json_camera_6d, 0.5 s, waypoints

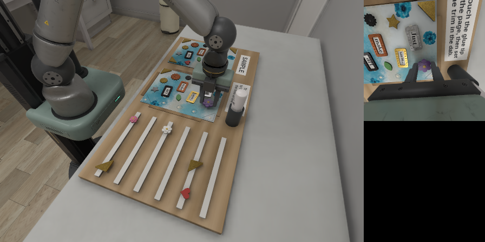R 88 -67 641, -1 62 78, 94 27 -20, 34. Camera 503, 1 -63 -78
{"arm": {"position": [0.088, -0.067, 0.641], "rotation": [0.342, -0.733, 0.589, 0.940, 0.274, -0.204], "gripper": 0.034}}

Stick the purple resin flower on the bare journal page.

{"arm": {"position": [0.087, -0.057, 0.650], "rotation": [0.342, -0.732, 0.589, 0.940, 0.275, -0.205], "gripper": 0.028}}
